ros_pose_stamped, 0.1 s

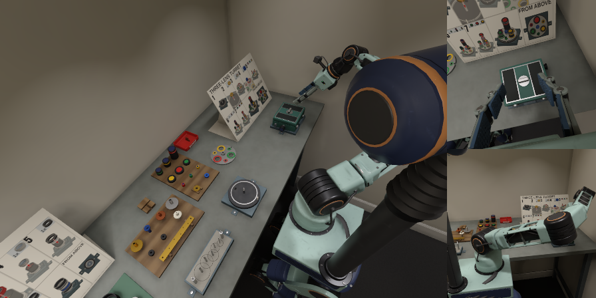R 254 -500 178, 59 0 -81, 0 -100 0, 70. Base. Camera 49 408 809, 42 -53 -74, -84 -53 -10
pose: {position: {x: 0.2545, y: -0.4999, z: 0.1776}, orientation: {x: 0.950, y: 0.002, z: 0.311, w: 0.001}}
gripper: {position: 0.0703}
base: {forward: 0.0000, left: 0.0000, turn_left: 0.000}

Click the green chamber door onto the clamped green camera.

pose: {position: {x: 0.2380, y: -0.4997, z: 0.2046}, orientation: {x: 0.950, y: 0.002, z: 0.311, w: -0.001}}
base: {forward: 0.0001, left: 0.0000, turn_left: 0.000}
